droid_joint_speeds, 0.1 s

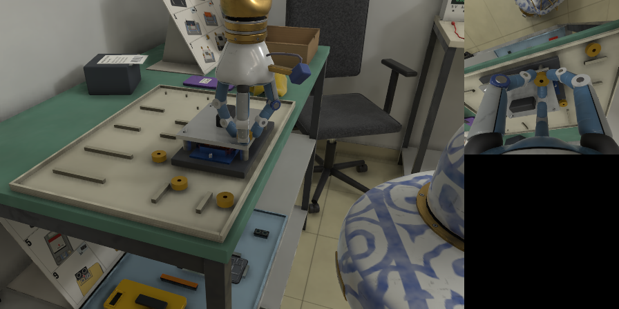R joints 21 14 -12 128 4 38 -64, 354 -185 933, 0 -1 -100, 88 48 -1, 20, tips 0 -18 146, 16 8 145, -15 10 145. Torso joints 536. Base. Camera 326 355 1208, 8 -86 -51, -100 -9 -1

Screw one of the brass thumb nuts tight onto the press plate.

[-0.33, 0.02, -0.36, -0.01, 0.14, -0.01, 1.97, 0.96, 0.000, 0.000, 0.000, 0.000, 0.000, 0.000, 0.000, 0.000, 0.000, 0.000, 0.000, 0.000, 0.00]
